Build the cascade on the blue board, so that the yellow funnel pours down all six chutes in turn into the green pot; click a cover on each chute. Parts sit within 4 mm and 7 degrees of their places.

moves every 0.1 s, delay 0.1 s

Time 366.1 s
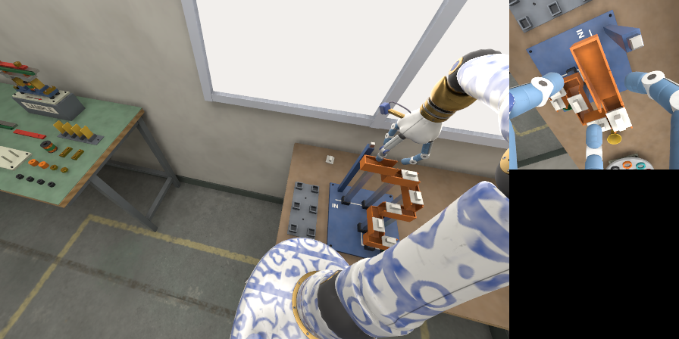C556 R598613345494600504590503544066t500459647i536520647m465520647e566533271

R486485521500485499500
R482495525500485499500
R480502529500483499500e511508517
R479508530501482499500e512510519
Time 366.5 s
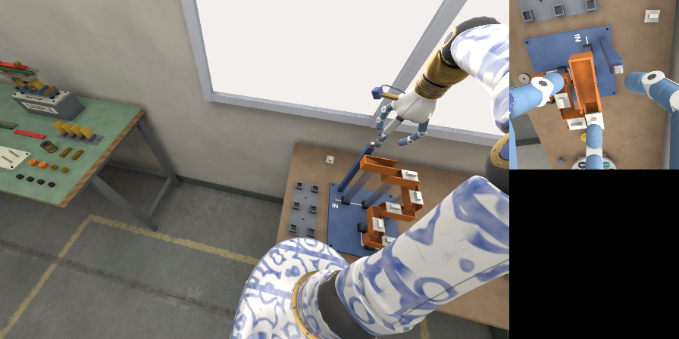C556 R592605354495600503577502564066t500459647i536520647m465520647e568535275

R480513530501482499500
R480516529501482499500
R481518528501482499500
R481521526501482499500
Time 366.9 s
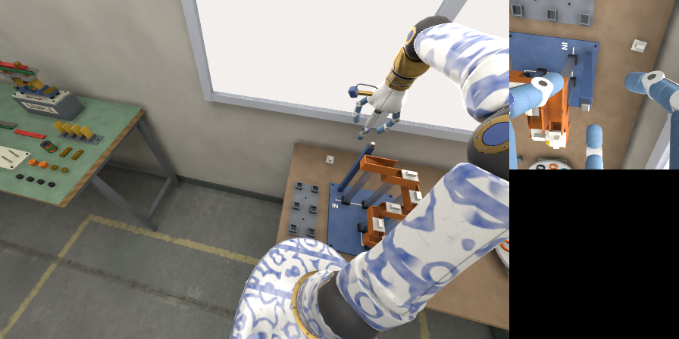C556 R582611368496600502554500584066t500459647i536520647m465520647e573541287

R481523525500482499500
R482524525500482499500
R484526524501482499500
R485527522501482499500
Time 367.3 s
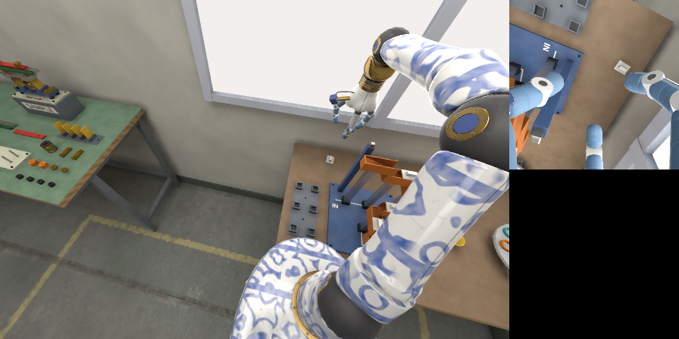C556 R575620377497600501532500595066t500459647i536520647m465520647e574546296

R485528520501482499500
R486530519501482499500
R488532517500482499500
R490534515500482499500
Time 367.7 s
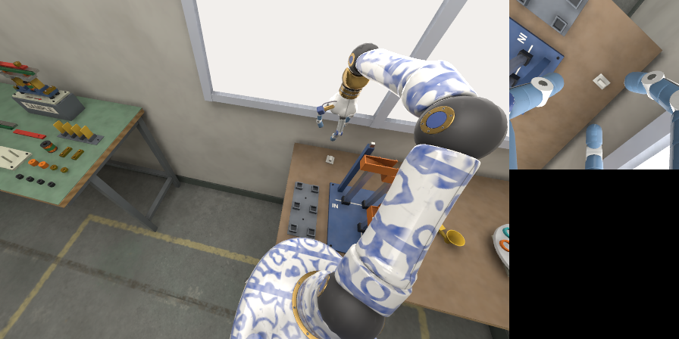C556 R568634387498600501502499600066t500459647i536520647m465520647e575557308

R491535512500482499500e505520517
R493536510501482499500e506520515
R494537508501482499500
R495537507500482499500
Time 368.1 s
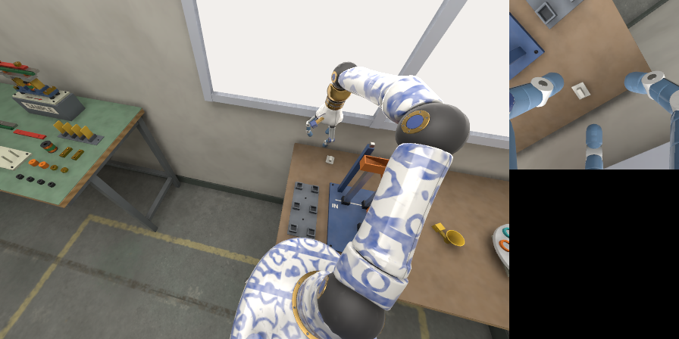C556 R564648392499600500478499597066t500459647i536520647m465520647e576564314

R496537506500482499500
R498537504500483500500
R499535502500484500500
R499529501500486499500
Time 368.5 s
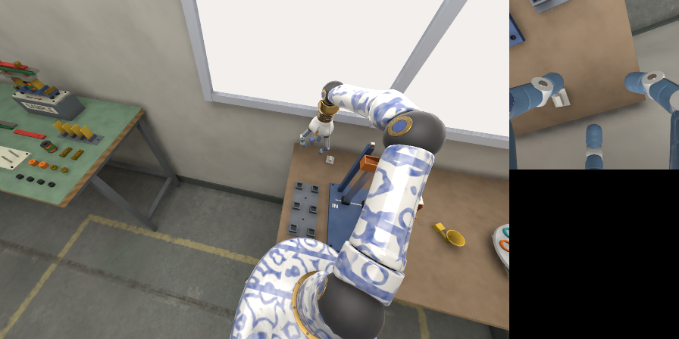C556 R563664395499600500452500588066t500459647i536520647m465520647e577573320

R499522500500489499500
R499512500500494500500
hold
hold
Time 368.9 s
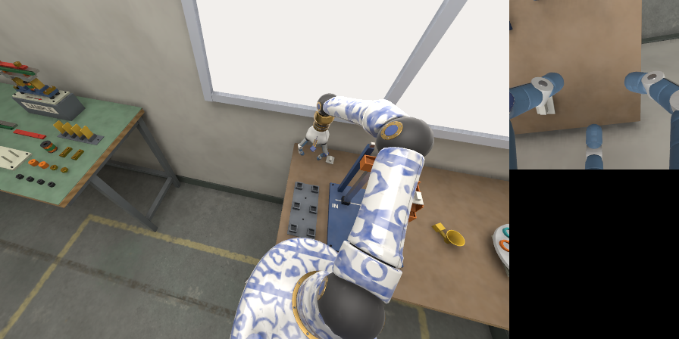C556 R562674395500600500439500579066t500459647i536520647m465520647e578578323

hold
hold
hold
Re494495500
Re485490501
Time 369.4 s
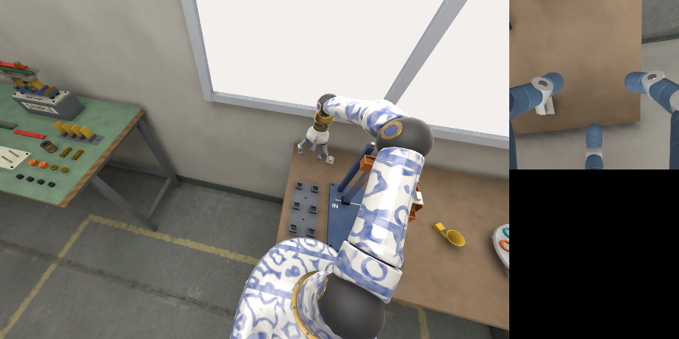C556 R562674395500600500439500579066t500459647i536520647m465520647e577577323

Re479488502
Re478489502
Re478491502
Re479492502
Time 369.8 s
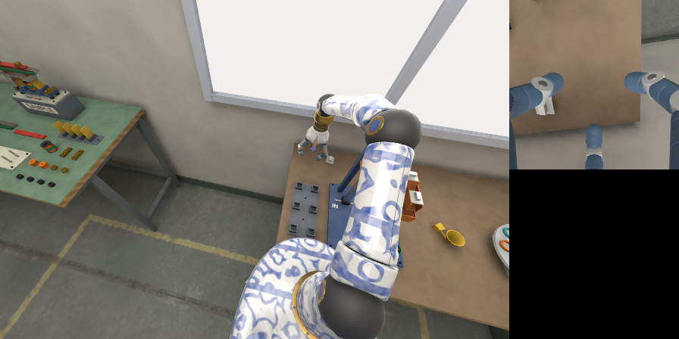C556 R562675395500600500439500579066t500459647i536520647m465520647e568573324

R500499500
hold
hold
hold
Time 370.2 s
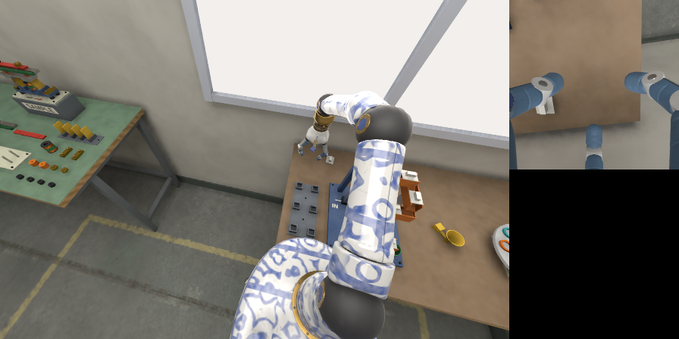C556 R562675395500600500439500579066t500459647i536520647m465520647e565572324

R510501503501500499500t500501500i498499500m501499500
R522503507501501498500t500507500i494497500m506496500
R533506511501501497500t500512500i489494500m511494500
R539507513501501497500t500512500i489494500m511494500
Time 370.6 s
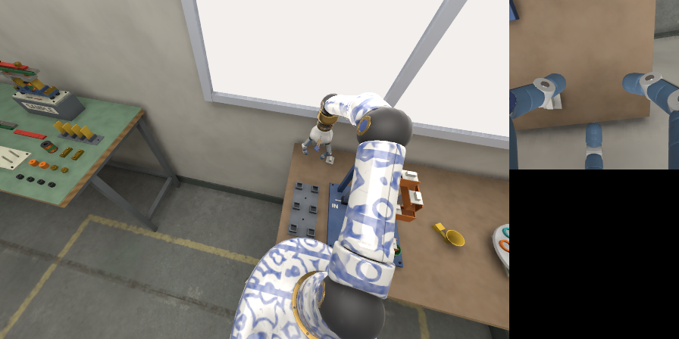C556 R571676398502600501440501580054t500466647i530517647m470517647e567576325

R541509514501502496500t500512500i489493500m511494500
R540511513501502496500t500503499i496498498m504498498
R534514511501502496500t500506498i492495497m508495497
R526516509501501497500t500504500i497498500m504498500
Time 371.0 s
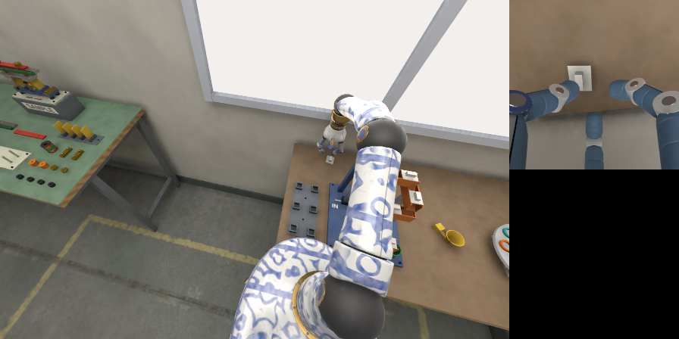C556 R588681404507600501442503581032t500476646i520512645m479512645e572587329

R516517506501501497500t500503500i497498500m503498500
R508516503t500504499i494497498m505497498
R503510501t500499500i500501500m500500501
Rt500502499i497499499m503498499
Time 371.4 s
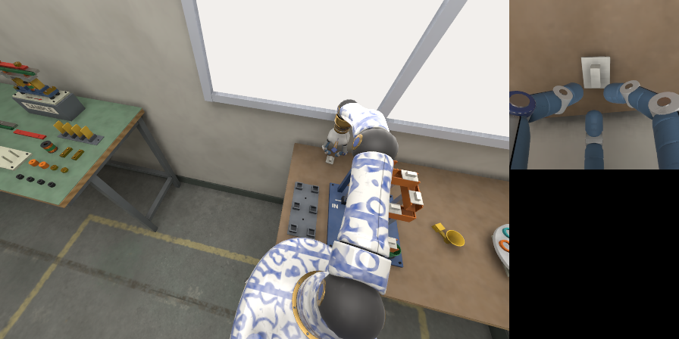C556 R593687406510600502443504582022t500480645i515509645m484509645e573594330

Rt500499501i503501502m498501502
Rt500501500i499499500m502499499
Rt500504499i494497498m505497498
Rt500499501i502501501m498501501
R500504501500499500500
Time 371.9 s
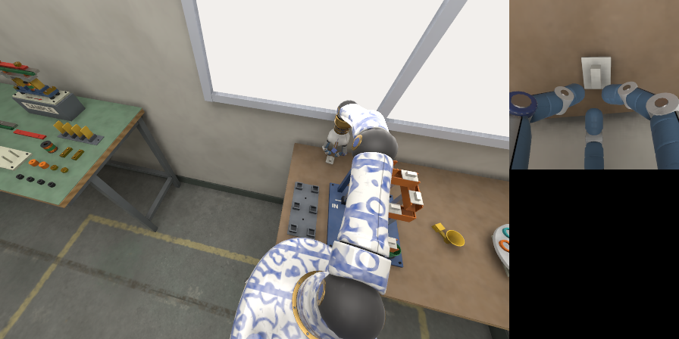C556 R593688406510599502443504582017t500482645i514508645m486508645e573594330

R502512503500496501500
R502517503500496501500
R501517501
R500515500501499500500
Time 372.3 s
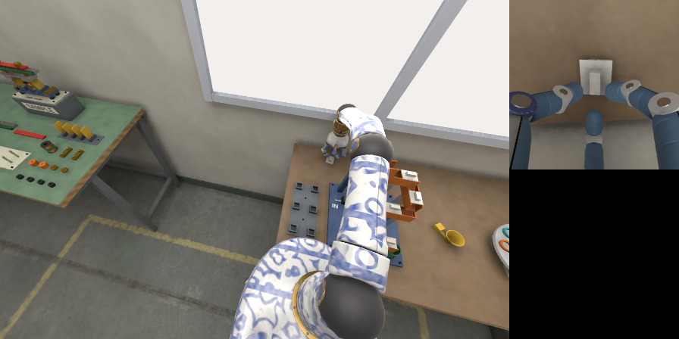C556 R593693406509600502440503580026t500479647i518510647m482510647e573598331

R500513500
R500508500
R500503500
hold
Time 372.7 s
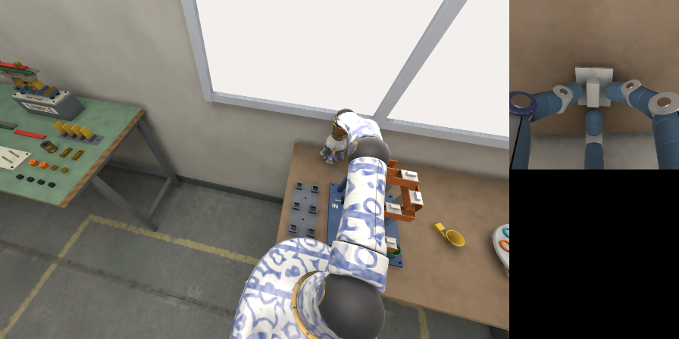C556 R593698406509600503439503579026t500479647i518510647m482510647e573602332

hold
Rt500503500i497499500m503499500
Rt500505500i496498500m505497500
Rt500505500i495497500
Rt500505500i495497500m505497500
Rt500505500i495497500m505497500
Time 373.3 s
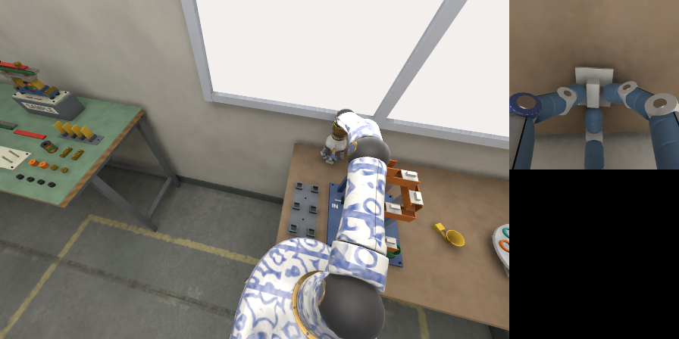C556 R593698407509600503439503579018t500483647i515509647m486508647e573602332

Rt500502499i498499499m502499499
Rt500504497i494496496m506497496
Rt500505497i493496495m507496495
R500498500
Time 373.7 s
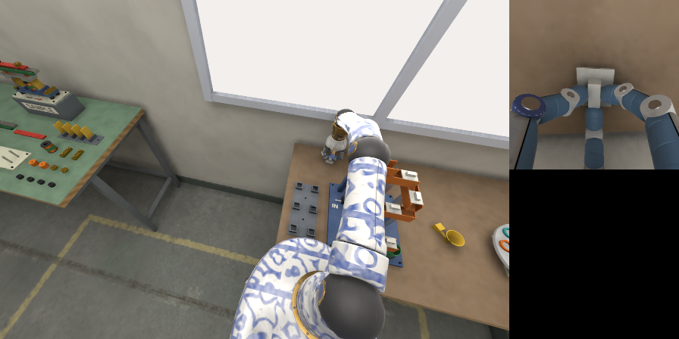C556 R593698407509600503439503579012t500486646i512507646m488507646e573602332

R500488500
R500475499
R501462498
R502454497i494496497
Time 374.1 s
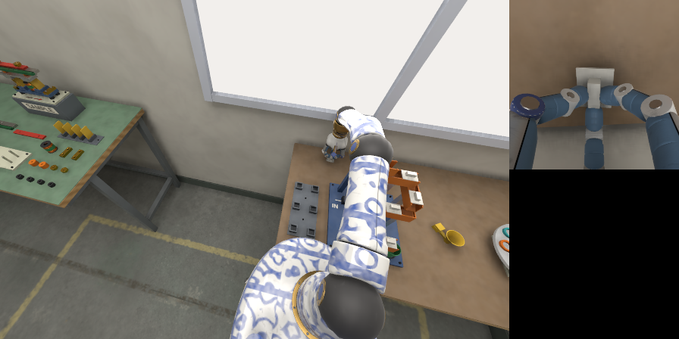C556 R593692406509600503439503579011t500486646i512507646m489506646e574598331

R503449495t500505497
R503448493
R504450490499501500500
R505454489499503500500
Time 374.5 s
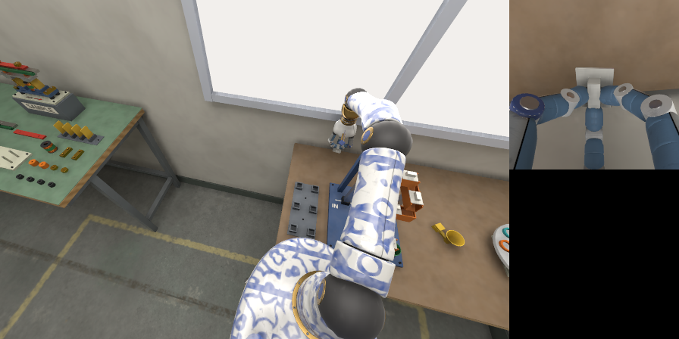C556 R594671405509600504439503579011t500486646i512507646m489506646e574583326

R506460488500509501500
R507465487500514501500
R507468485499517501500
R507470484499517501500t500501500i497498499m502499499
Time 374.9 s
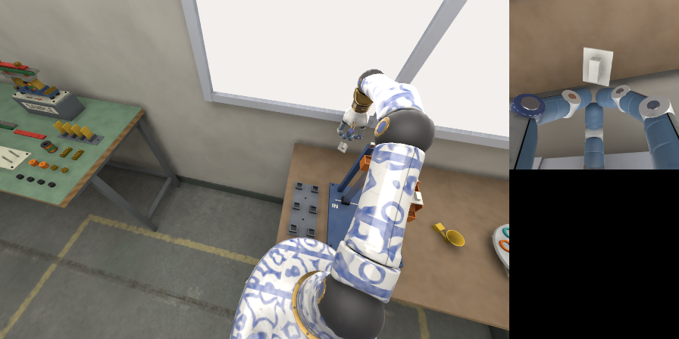C556 R597651399509600502452502587002t500490643i508504644m493504643e574569319

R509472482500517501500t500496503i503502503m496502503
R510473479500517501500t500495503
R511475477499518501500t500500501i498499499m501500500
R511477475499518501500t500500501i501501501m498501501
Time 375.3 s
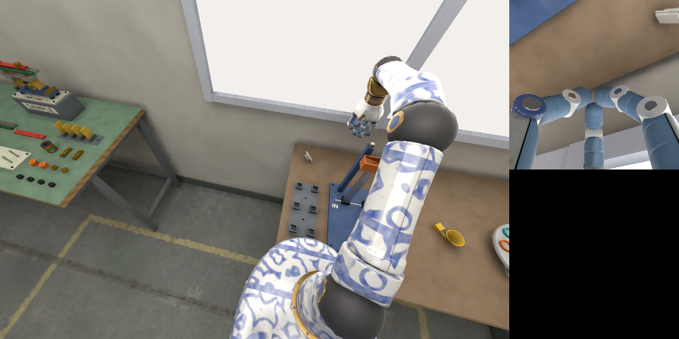C556 R600641391508600500473502596007t500487646i509505646m491505645e574563314

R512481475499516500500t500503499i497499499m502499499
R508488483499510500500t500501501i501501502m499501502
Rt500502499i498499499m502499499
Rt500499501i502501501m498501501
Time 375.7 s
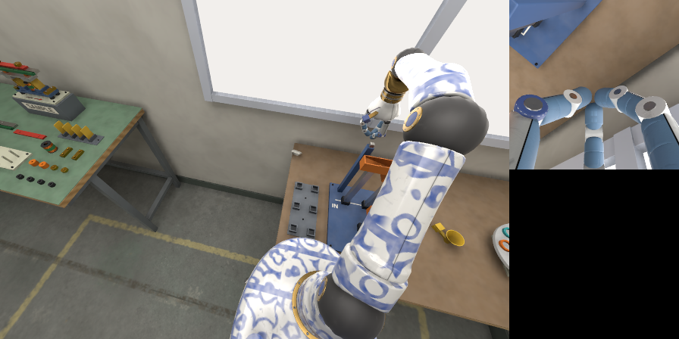C555 R605633382507600498495503600005t500489646i508505646m491505646e574555308

R500500500500500500500t500500501m499500501
R498501501t500495501i506503501m495503501
R491508508502498499500t500490500i510505501m491505501
R483516516504497497500t500489499i510506500m491506500
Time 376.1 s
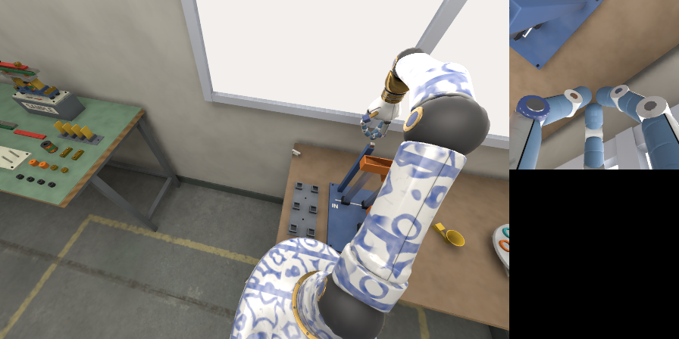C556 R605633382507600497495503600008t500488647i510506646m490506647e573556308

R476522522505496496500t500493500i507504500m493504500
R471527526506495496500t500497500
R467530529507494495500
R466531528507494495500
